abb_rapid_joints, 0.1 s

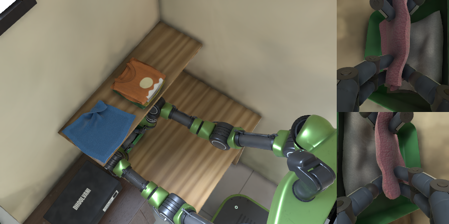R joints -8 45 52 23 -89 -14, 811 -18 878, 64 53 -55, 65 0 76, 6, tips 0 -13 146, 12 9 147, -12 10 147. L joints -3 44 54 24 -92 -18, 811 71 877, 64 -53 -55, -65 0 -76, 5, tips 0 15 146, 12 -7 147, -12 -8 148. Torso joints 551. Base. Camera 190 400 2493, 28 -34 -90, -81 -58 -4
T_ROB_R: MoveAbsJ [-7.6,44.7,52.4,23.0,-89.0,-14.1], vmax, fine, tool0;
T_ROB_R: g_MoveTo 5.9;
T_ROB_R: Set_thumb [0.0,-13.2,146.3];
T_ROB_R: Set_index [11.5,9.2,147.5];
T_ROB_R: Set_middle [-11.5,10.4,146.6];
T_ROB_L: MoveAbsJ [-2.9,43.7,54.2,23.6,-91.7,-18.1], vmax, fine, tool0;
T_ROB_L: g_MoveTo 5.4;
T_ROB_L: Set_thumb [0.0,15.2,146.4];
T_ROB_L: Set_index [11.5,-6.6,147.4];
T_ROB_L: Set_middle [-11.5,-8.1,147.7];
Set_torso [550.5];
Set_base [0.0,0.0,0.0];

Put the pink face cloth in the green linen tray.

T_ROB_R: MoveAbsJ [-7.6,44.9,52.1,23.0,-89.0,-14.1], vmax, fine, tool0;
T_ROB_R: g_MoveTo 0.0;
T_ROB_R: Set_thumb [0.0,3.1,139.2];
T_ROB_R: Set_index [11.5,-3.7,142.1];
T_ROB_R: Set_middle [-11.5,-0.4,142.5];
T_ROB_L: MoveAbsJ [-2.9,44.0,53.9,23.5,-91.8,-18.1], vmax, fine, tool0;
T_ROB_L: g_MoveTo 0.0;
T_ROB_L: Set_thumb [0.0,-1.8,139.2];
T_ROB_L: Set_index [11.5,5.7,142.1];
T_ROB_L: Set_middle [-11.5,5.2,142.0];
Set_base [0.0,-0.1,0.0];
